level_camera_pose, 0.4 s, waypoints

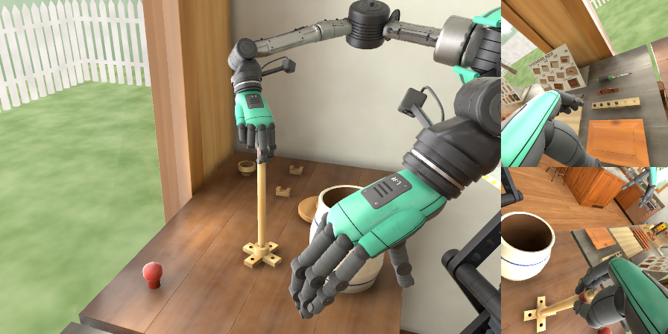R 23 384 879, 0 100 2, 25 2 -97, 8, tips 16 34 124, 24 57 124, 6 59 125, -10 41 57, -22 41 52. L 108 312 372, 0 100 0, 98 0 18, 96, tips 15 12 123, 21 -106 124, 4 -106 125, -13 -107 122, -28 -104 102. Base. Camera 652, 0 42 91, 100 1 0
R506596470500600502525502403008t500500500i500500500m500500500r500500500l500500500 L527578343500600500598500518096t500500500i500500500m500500500r500500500l500500500 B500500500

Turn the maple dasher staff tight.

R506597469501600501445501416000t501520492i498493497m499489495r500501499l500501500
